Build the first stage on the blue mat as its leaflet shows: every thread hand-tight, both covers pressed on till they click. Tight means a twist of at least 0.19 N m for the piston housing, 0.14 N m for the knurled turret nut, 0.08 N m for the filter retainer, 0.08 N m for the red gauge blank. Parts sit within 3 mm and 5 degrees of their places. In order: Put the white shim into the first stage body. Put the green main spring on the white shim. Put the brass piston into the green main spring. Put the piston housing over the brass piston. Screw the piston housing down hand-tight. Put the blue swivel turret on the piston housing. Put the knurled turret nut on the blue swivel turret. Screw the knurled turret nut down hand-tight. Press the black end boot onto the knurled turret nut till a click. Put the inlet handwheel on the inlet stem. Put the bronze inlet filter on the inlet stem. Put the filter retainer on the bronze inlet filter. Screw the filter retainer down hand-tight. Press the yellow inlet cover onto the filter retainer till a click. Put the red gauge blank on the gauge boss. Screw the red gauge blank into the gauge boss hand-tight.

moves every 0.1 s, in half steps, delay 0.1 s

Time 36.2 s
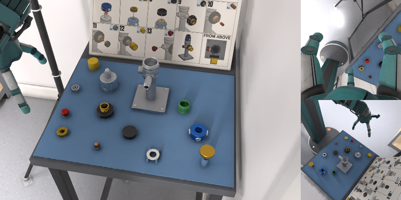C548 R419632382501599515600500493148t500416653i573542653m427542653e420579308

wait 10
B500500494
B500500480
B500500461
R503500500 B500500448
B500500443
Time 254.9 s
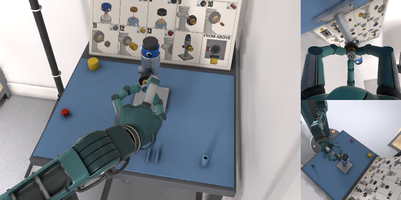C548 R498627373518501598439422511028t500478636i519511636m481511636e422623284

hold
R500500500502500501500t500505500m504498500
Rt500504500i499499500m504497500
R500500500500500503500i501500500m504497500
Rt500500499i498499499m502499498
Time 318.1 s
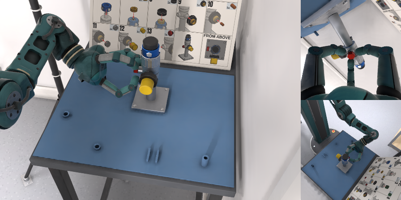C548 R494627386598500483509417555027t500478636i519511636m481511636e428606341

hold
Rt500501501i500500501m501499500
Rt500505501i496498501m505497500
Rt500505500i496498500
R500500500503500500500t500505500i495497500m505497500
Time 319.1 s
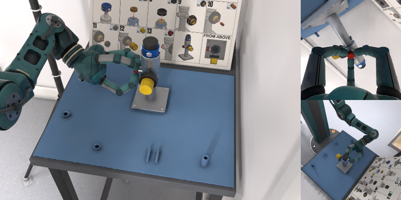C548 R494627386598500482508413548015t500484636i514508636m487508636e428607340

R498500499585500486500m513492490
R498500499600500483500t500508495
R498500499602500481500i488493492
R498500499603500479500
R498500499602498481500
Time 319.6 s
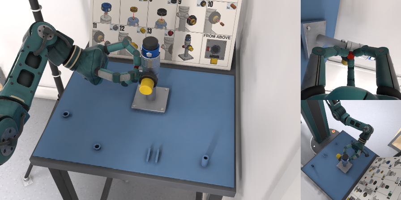C548 R494627386598500481493407463014t500485635i513508635m487507636e425618325

R498500499602498481500
R498500499602500481500
R498500499597500480500
R498500499590498482500
R497500500561496487500
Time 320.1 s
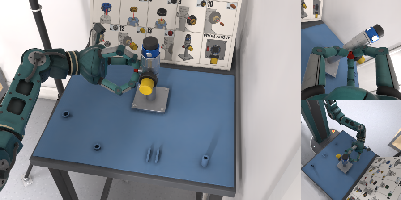C548 R494627386598500481483467407014t500485635i513508635m487507636e424623316

R499500502526498493500
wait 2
Rt500507496i490494492m511493491
R498500499t500503499i495497497m505497497
Rt500499500i499500500m501500500
R498500499493500502500i501500500m499500500
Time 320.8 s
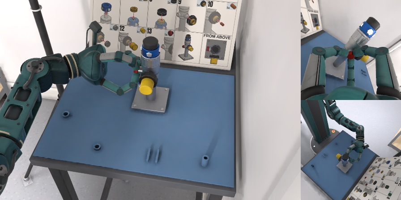C548 R494627386599500483483486402014t500484635i513508636m487508636e423624314

R500500500461502507500t500498499i501501499m499501499
R500500500429502513500t500498499i502501499m498501499
R500500500408500516500t500497500i503502500m497502500
R500500500398498519500t500496500i503502500m497502500
R500498503395500519500t500498500m497502500
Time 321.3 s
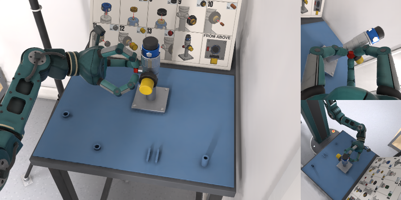C548 R494627386598500482486436425022t500480635i517510636m484509636e424621319

R500498503394500518500t500499500m498501500
R500498503393500520500t500500501
R500500500393502520500
R500498500395502519500i501500501
R500498500395502519500
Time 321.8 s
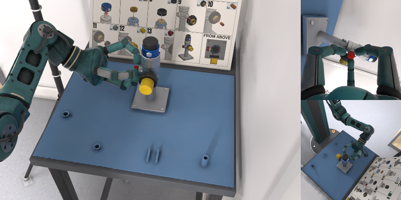C548 R494627386599499483500400503026t500478636i518511636m481511636e426614331

R500498500426502513500
R500498500469502506500
hold
hold
Rt500501500i499499500
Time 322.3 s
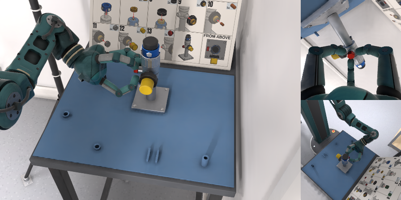C548 R494627386598500482510416553027t500478636i519511637m481511636e428606341

Rt500505500i495497500m504498500
hold
Rt500504500i495497500m504498500
R500500500501500498500t500504500i498499499m504498500
R500500500503500500500t500499500i500500499m504498500
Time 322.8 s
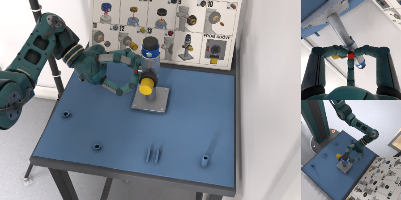C548 R494627386598500482510416553017t500483637i515508637m485509636e428606341

R500500500510500497500t500501499i496498498m502499499
R501500498522498497500t500504496i491495494m506496495
R501502498553498491500t500507495i489493493m509495493
R500500500584500485500
R498500499598500483500t500507496i489494493m509495493
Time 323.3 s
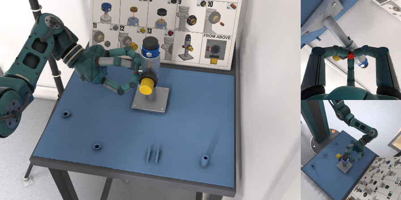C548 R494627386599500483506406534015t500484635i513508636m486508636e427609337

R498500499600500483500i488493492m511494492
R498500499602500481500t500508495i487492491m512493491
R498500499602500481500
R498500499602498481500
R498500499602498481500
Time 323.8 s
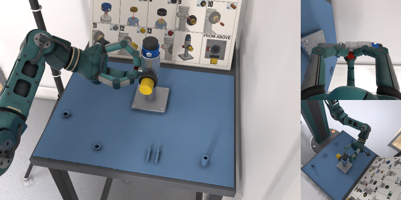C548 R494627386598500481490417446014t500484635i513507636m487508635e425619322

R498500499596498482500
R498500499589498484500
R499502502563498488500
hold
R499500502505500497500t500507496i489493493m510494493
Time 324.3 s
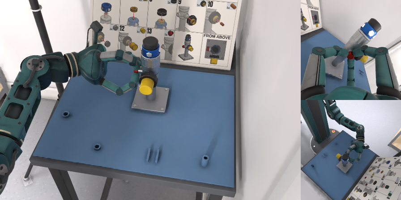C548 R494627386598501482483484403014t500484635i513507636m487508635e423623314

Rt500508495i488493491m511493492
Rt500506496i490494493m509494493
Rt500505497i492495495m507495495
Rt500502499i496498498m503498498
Rt500499500i499500500m501500500
R500500500i501500500m499500500
R500500500497500500500t500498500i501501500m499501500
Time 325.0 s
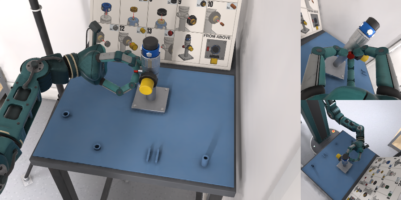C548 R494627386598500482483486402017t500483636i514508637m486508636e423623314

R501500498472500506500t500498499i501501499m499501499
R501500498437500512500t500496499i503502499m497502499
R500500500414500516500t500496500i505503499m496502500
R499500502402500517500i504502500
R500498503398500519500t500499501m498501501
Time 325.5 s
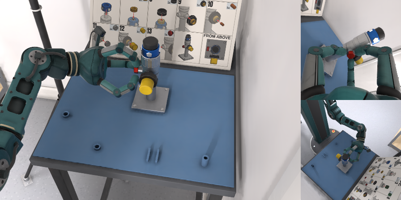C548 R494627386598499482486434426026t500478636i519511636m482511636e424622318

R500500503395500519500
R502498501397500518500
R500498500397502518500
R500500500395502519500
R500500500395502519500
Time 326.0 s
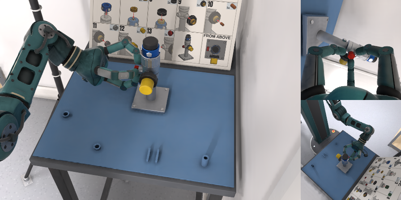C548 R494627386599499483500400504027t500478636i519511636m481511636e426615330

R500498500416502515500
R500498500458502508500
hold
hold
hold
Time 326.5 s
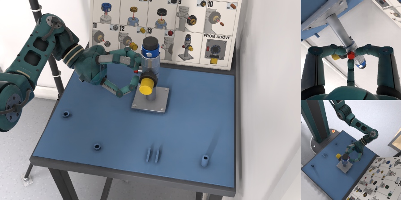C548 R494627386598500482509414550027t500478636i519511636m481511636e428606340

Rt500506500i496498500m504498500
hold
Ri496498500m504498500
Rt500504500i496498500m504498500
R500498500502500501500i496498500m504498500
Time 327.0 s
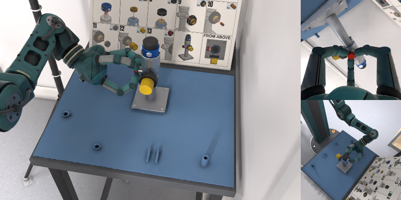C548 R494627386598500482509414550018t500484636i516509636m485509636e428606340

R500500500503500500500t500500499i498499499m502499499
R500500500510500497500t500504496i493496495m507496495
R500500500521500496500t500508494i489493491m511493491
R500500500553500491500t500509494i487493490m513493490
R500500500582500486500
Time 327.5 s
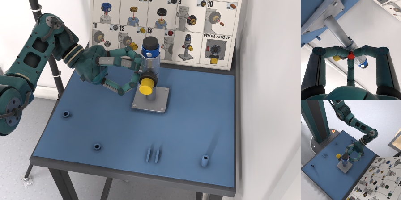C548 R494627386598500482507408539014t500485635i514508635m487508636e428608339

R498498499596498482500
R498498499599498481500t500507495
R498500499600500483500
R498498499599500481500
R498498499599500481500
